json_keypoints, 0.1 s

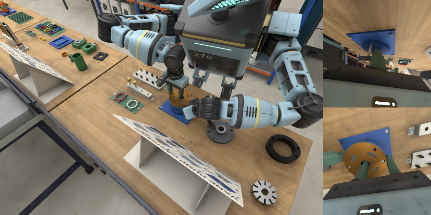R 371 -95 894, 0 0 -100, -20 -98 0, 48. L 418 -12 876, -42 -52 -75, 78 -63 0, 0. Base. Camera 907 148 1522, -54 -33 -77, -45 89 -7
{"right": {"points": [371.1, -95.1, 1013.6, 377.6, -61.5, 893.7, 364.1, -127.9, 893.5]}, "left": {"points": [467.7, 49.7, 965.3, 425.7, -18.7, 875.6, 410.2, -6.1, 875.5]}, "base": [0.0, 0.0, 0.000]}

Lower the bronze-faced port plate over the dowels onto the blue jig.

{"right": {"points": [370.2, -94.8, 1015.6, 378.2, -53.9, 895.7, 361.7, -135.0, 895.5]}, "left": {"points": [467.2, 49.3, 966.9, 425.0, -19.4, 877.4, 409.4, -6.8, 877.3]}}
